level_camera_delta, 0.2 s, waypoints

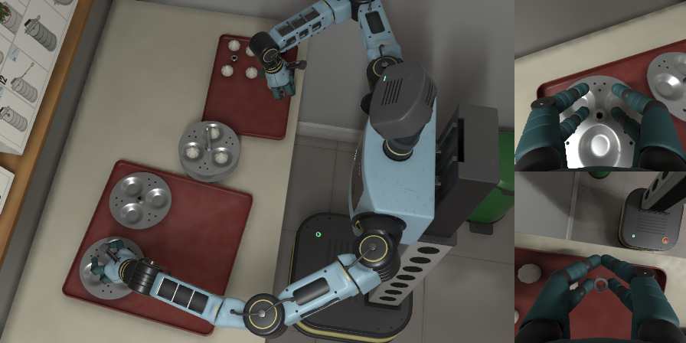R 131 1572 1038, 34 94 0, 1 0 -100, 0, tips 19 -5 131, 19 7 131, -19 17 131, -19 -16 131. L -356 1572 507, -59 67 44, 60 0 80, 28, tips 19 22 131, 19 -22 131, -19 -23 131, -19 23 131. Base. Camera 2390, 2 90 44, 100 -3 0

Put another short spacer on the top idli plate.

R455446482500436500500t500503499i500495498m500496499r500504499 L500500500500500500500t500500499i500500499m500500501r500500500 B500500500
